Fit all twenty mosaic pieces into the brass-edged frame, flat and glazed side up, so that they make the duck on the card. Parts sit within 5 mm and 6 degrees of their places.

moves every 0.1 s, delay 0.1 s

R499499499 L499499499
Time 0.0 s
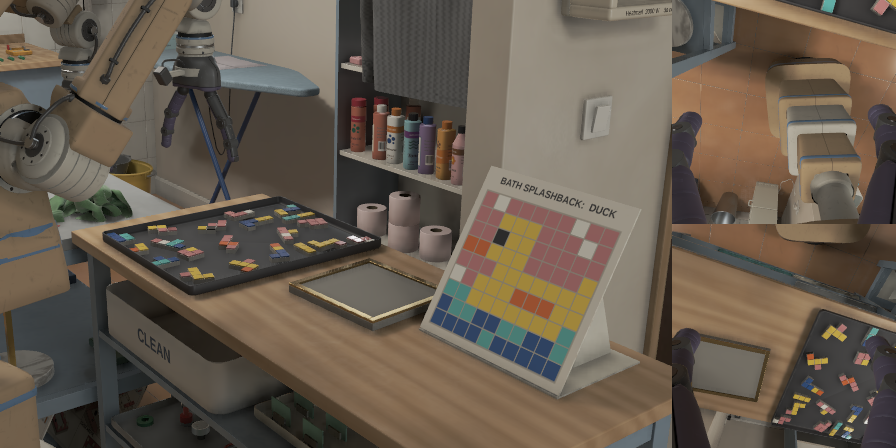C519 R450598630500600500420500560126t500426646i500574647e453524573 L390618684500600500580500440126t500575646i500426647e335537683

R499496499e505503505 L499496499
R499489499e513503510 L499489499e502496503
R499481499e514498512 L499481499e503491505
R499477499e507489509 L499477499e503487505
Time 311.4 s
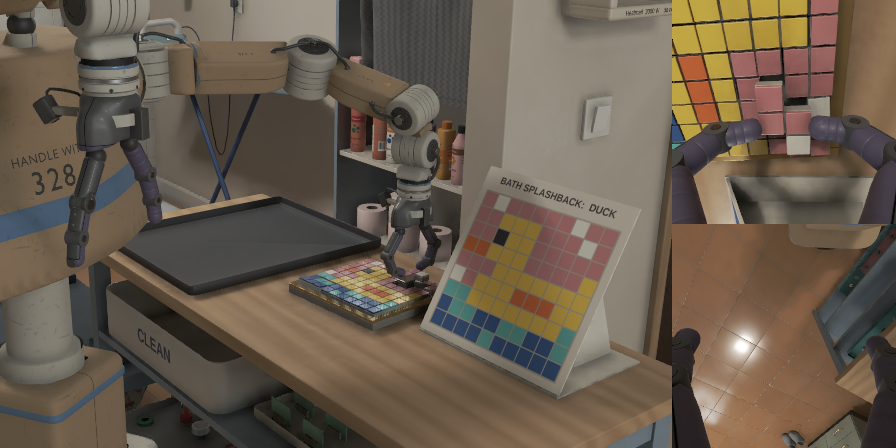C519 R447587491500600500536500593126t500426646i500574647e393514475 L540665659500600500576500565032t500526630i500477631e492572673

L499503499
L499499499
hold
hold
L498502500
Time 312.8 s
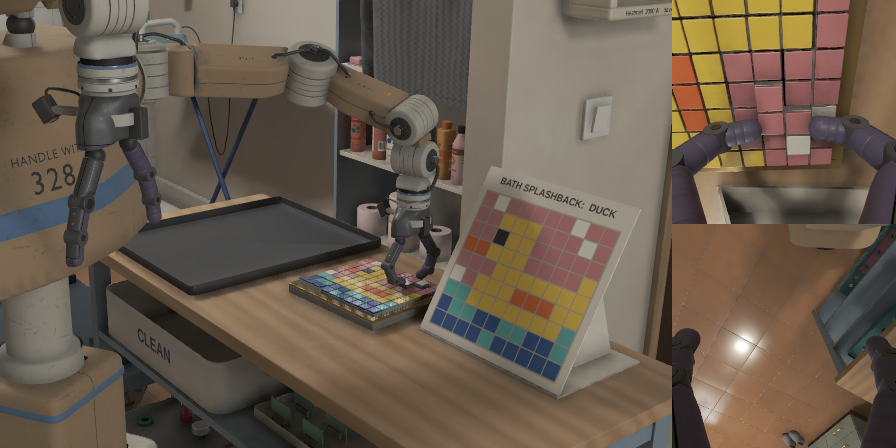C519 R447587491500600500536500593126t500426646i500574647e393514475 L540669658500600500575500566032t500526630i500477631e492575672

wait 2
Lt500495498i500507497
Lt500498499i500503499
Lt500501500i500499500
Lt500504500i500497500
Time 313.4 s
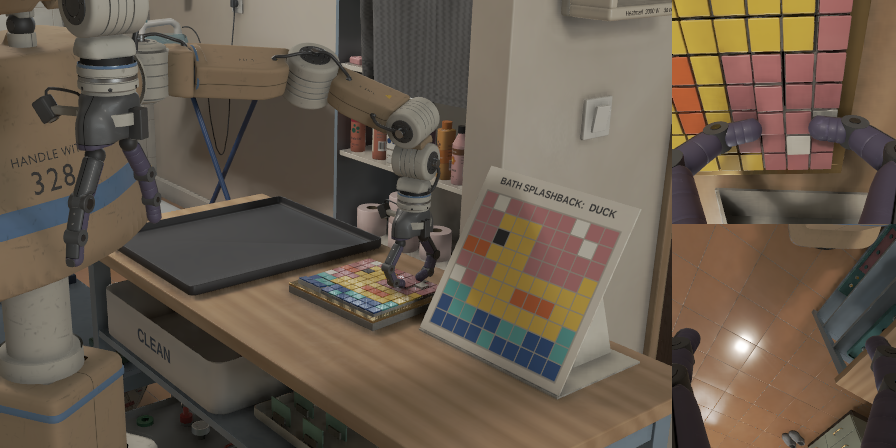C519 R447587491500600500536500593126t500426646i500574647e393514475 L540669659499600500574501567032t500526630i500477631e493576671

Lt500505500i500495500
Lt500503500i500495500
hold
hold
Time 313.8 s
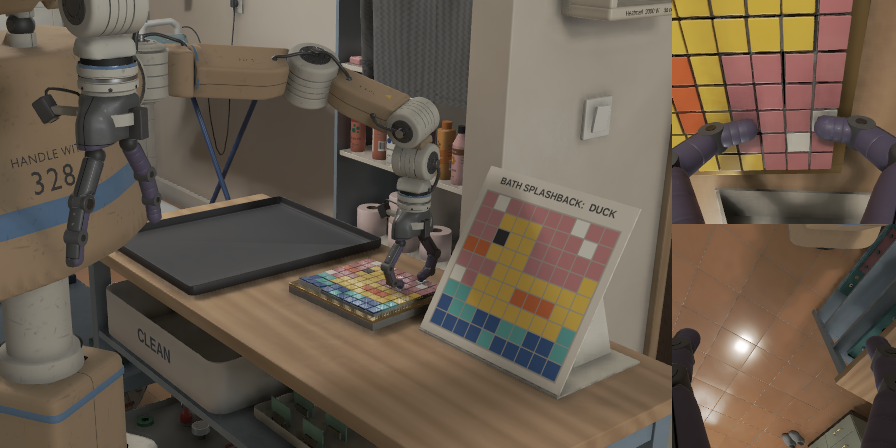C519 R447587491500600500536500593126t500426646i500574647e393514475 L540669659499600500574501567041t500530630i500473631e493576671

hold
L498492499
L498484499
L497472500500494499500
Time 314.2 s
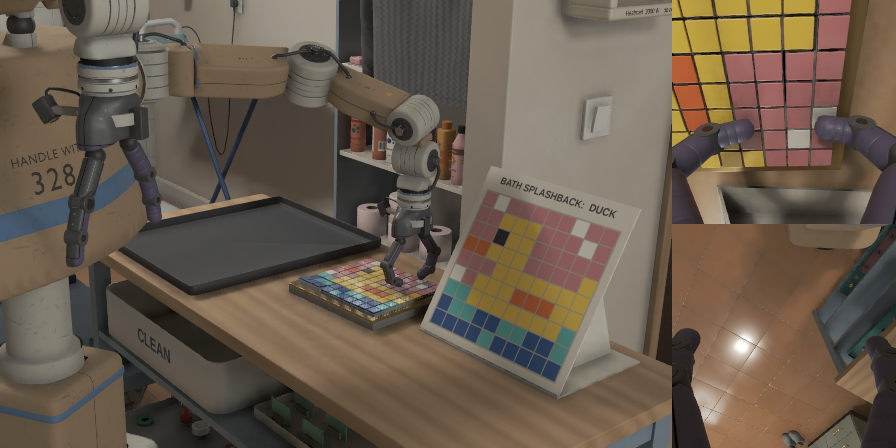C519 R447587491500600500536500593126t500426646i500574647e393514475 L540667658499600500574501567042t500530630i500471631e493575671

L494461500500487500500e497477508
L487453498500479500500e493468511
L478448496501472500500e489464516
L467449494500470501500e484465520
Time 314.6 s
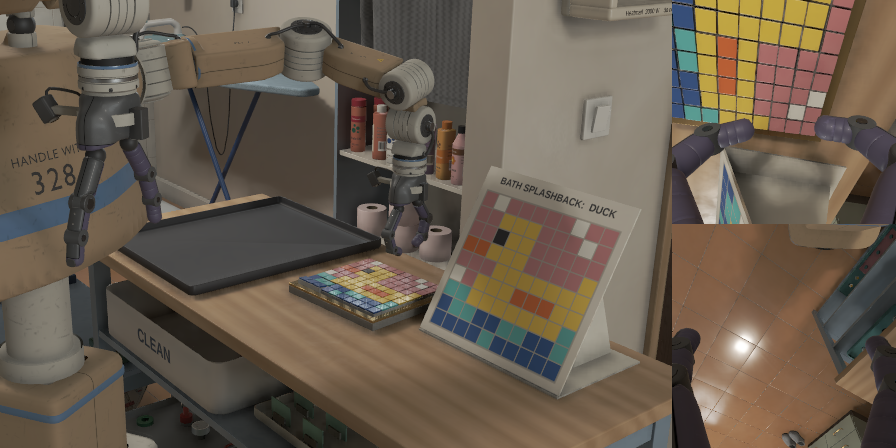C519 R447587491500600500536500593126t500426646i500574647e393514475 L537650658501600500556500583042t500530630i500471631e490565677

L460453493500469501500e481465519
L457456493500469501500e479467517
L457458493500470502500e479471514
L461462494500473502500e481474509
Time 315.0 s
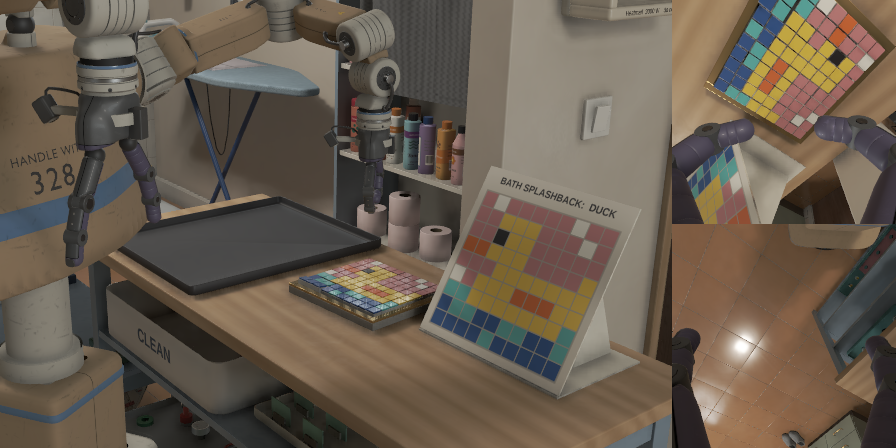C519 R447587491500600500536500593126t500426646i500574647e393514475 L520630655502600500513500599042t500530630i500471631e481550688

L467468495500477502500e484478506
L480481497500486502500e492488502
Le499495498
hold
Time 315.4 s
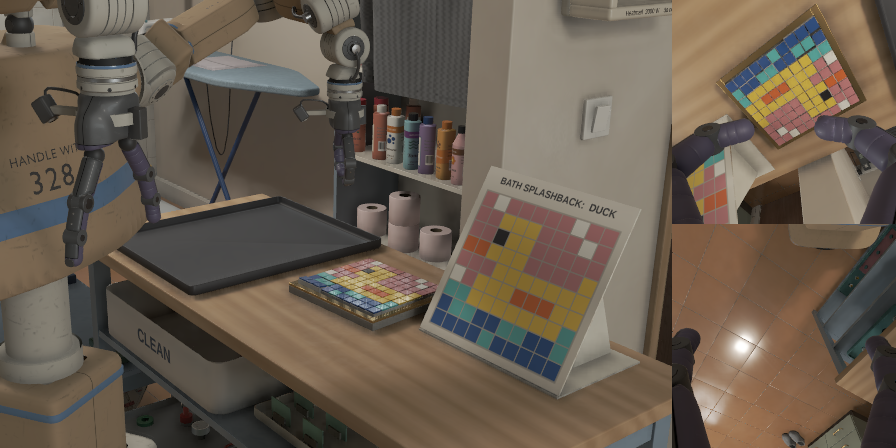C519 R446587491500600500536500593126t500426646i500574647e393514475 L509619654501600500485500599042t500530630i500471631e473542692

hold
L493510500500495500500t500492500i500505500
L486523501500489500500
L481535502500484500500i500505500
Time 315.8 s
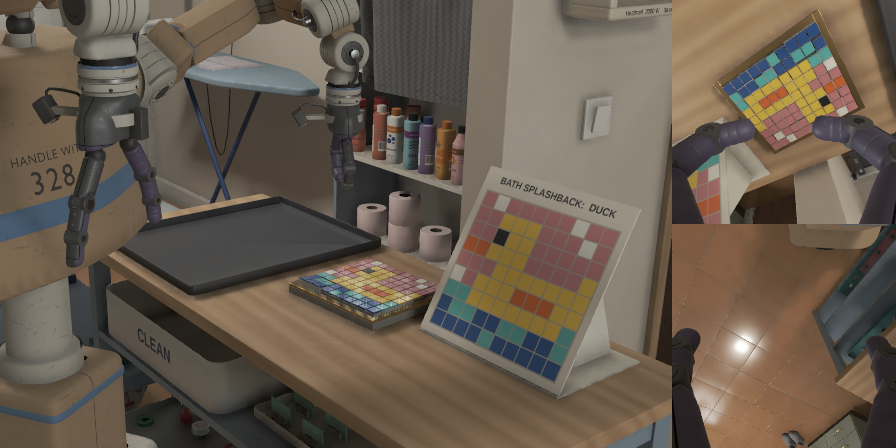C519 R447587491500600500536500593126t500426646i500574647e393514475 L508623654500600501479499598036t500526630i500473631e474543692

L478542503500481500500i500505500
L477544502499480500500i500505500
L476544502499480499500t500499500
L478545502500480499500t500498500i500503500e502527506
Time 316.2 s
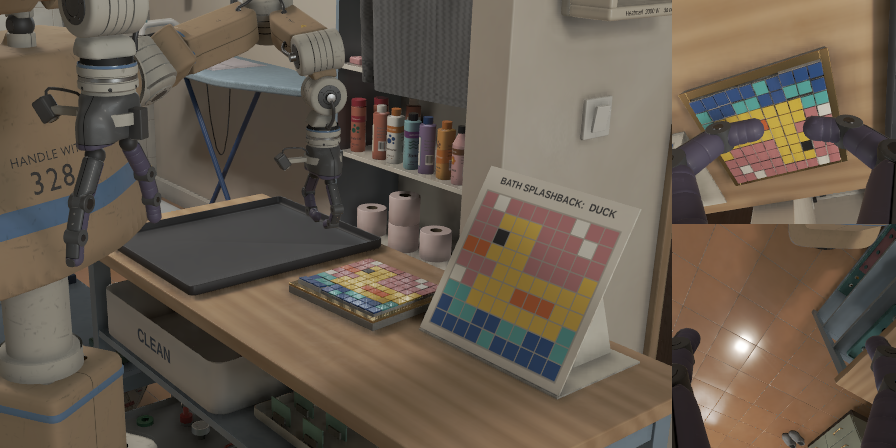C519 R447587491500600500536500593126t500426646i500574647e393514475 L499642655500600500452500588026t500522630i500479631e474553697

L481544502500481500500t500500499i500504498e503531505
L487539501499488500500t500499500i500501500e503528501
L494531501t500499499i500503499e502522501
L497522500t500499500i500499500e502516500
